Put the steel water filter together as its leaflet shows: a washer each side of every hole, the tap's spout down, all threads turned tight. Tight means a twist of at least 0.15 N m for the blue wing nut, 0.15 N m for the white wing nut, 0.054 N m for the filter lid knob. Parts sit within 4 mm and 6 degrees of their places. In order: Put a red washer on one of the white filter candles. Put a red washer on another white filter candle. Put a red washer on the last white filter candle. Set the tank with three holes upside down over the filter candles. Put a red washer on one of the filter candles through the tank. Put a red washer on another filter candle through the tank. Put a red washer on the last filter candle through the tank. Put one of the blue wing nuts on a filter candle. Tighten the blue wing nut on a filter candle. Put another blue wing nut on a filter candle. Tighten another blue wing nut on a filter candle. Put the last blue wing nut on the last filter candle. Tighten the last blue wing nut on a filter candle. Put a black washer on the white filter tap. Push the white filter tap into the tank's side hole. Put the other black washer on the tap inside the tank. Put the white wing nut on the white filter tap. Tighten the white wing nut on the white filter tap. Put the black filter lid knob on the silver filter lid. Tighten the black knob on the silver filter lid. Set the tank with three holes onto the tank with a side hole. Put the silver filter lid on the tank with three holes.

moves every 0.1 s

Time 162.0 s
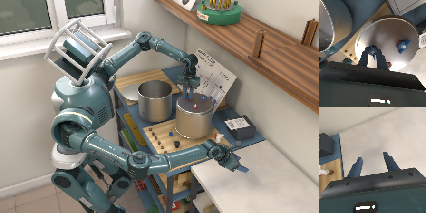C536 R594739476574564520527500404060e483701438 L539721579500600500581500441022e481662628

L500500500500562500500
L500500500500562500500
L500500500500562500500
L500500500500562500500
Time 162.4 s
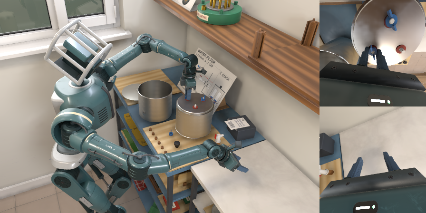C536 R594739476574564520527500404060e483701438 L539721579500600500505500400022e482666629

L500500500500562500500e501505502
L500500500500562500500
L500500500500562500500
L500500500500561500500
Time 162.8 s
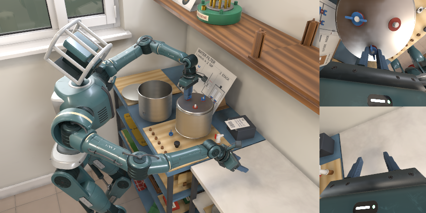C536 R594739476574564520527500404060e483701438 L539721579500600500433500426022e483668630

L500500500500561500500
L500500500500562500500e502505500
L500500500500562501500
L500500500501562501500
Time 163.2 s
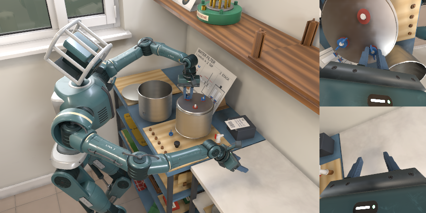C536 R594739476574564520527500404060e483701438 L539721579500600499401500516022e484671630

L500500500500562500500
L500500500500561500500e500503501
L499500500500561500500
L500500500500562500500
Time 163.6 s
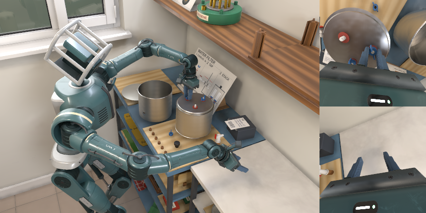C536 R594739476574564520527500404060e483701438 L539721579501600500441501581022e484673631

L500500500500562501500
L500500500501562501500e501504500
L500500500501558500524
L500500500500537500500
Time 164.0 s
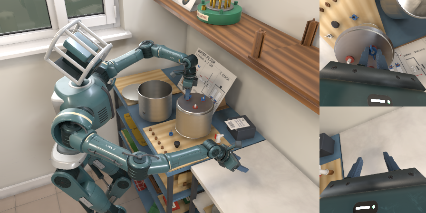C536 R594739476574564520527500404060e483701438 L539721579500600500526500597022e485675631

hold
L500500500500502500500
hold
hold
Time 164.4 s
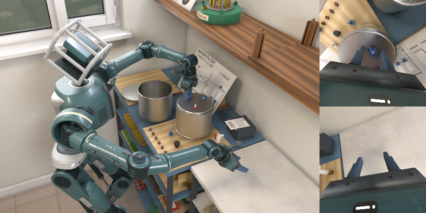C536 R594739476574564520527500404060e483701438 L539721579500600500547500588046e485676631

hold
hold
L500500500500476500500
L500500500500451500500e499494499
L500500500500440500500
